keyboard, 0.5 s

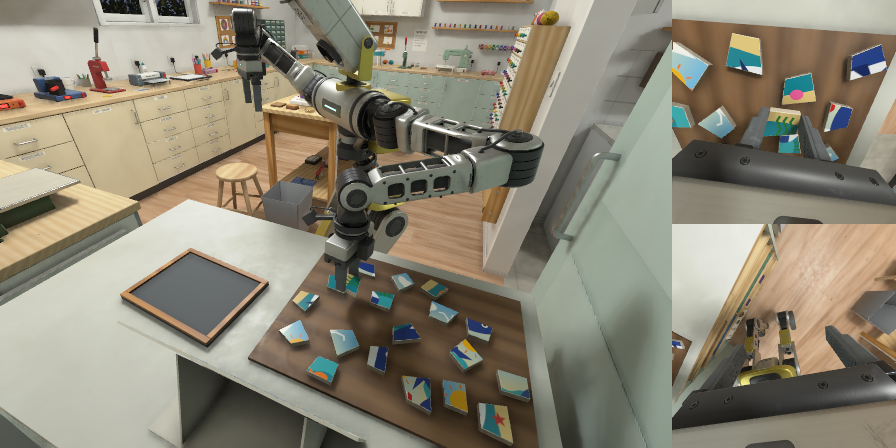R -249 214 989, 0 100 0, -46 0 89, 110. L 42 447 469, 0 100 0, 54 0 84, 42. Base. Camera 510, 2 55 83, 100 -4 0

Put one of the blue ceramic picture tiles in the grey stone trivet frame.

L> a132 f3 w17 e50 x6
